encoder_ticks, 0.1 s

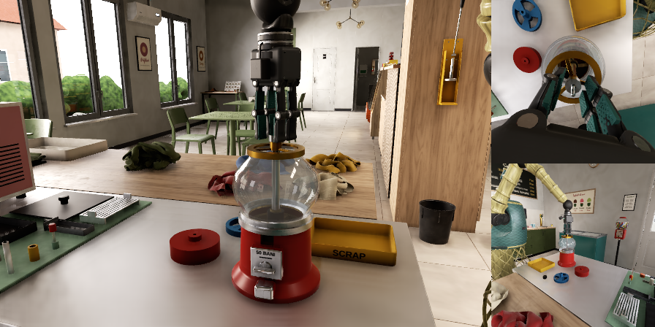R joints 151 -4 7 106 -1 -44 159, 711 -136 314, 0 0 -100, -48 88 0, 37. Torso joints 683. Base. Camera 903 513 415, -19 -95 -24, -98 20 -2
3763,2007,2126,3259,2042,1544,3860,37,683,0,0,2048

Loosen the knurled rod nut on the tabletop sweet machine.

3763,2008,2127,3260,2040,1545,3856,12,683,0,0,2048
